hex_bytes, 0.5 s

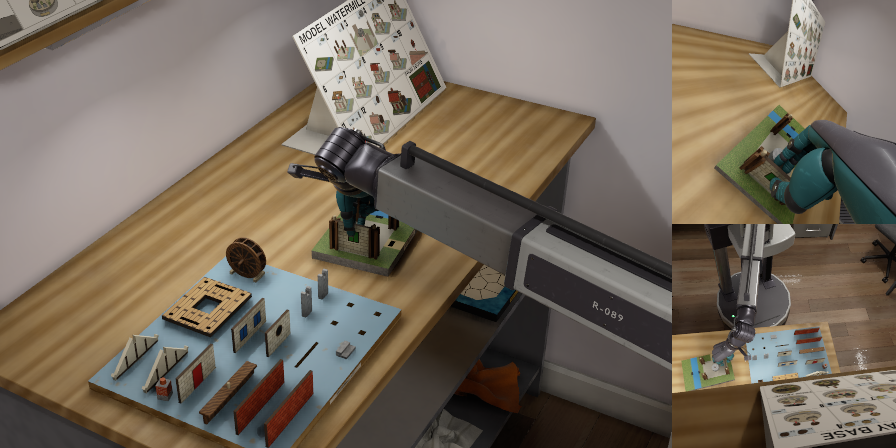R 17 1026 1519, -1 100 -4, 33 4 94, 14, tips 15 33 122, 24 62 123, 7 62 123, -9 32 78, -18 32 69. Base. Camera 1954, -1 56 83, 100 2 0

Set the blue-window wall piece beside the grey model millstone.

85A6DF6AE7EC7FF6A7D047FD7E58008008178017FA8188008008008007FC80880C800800800
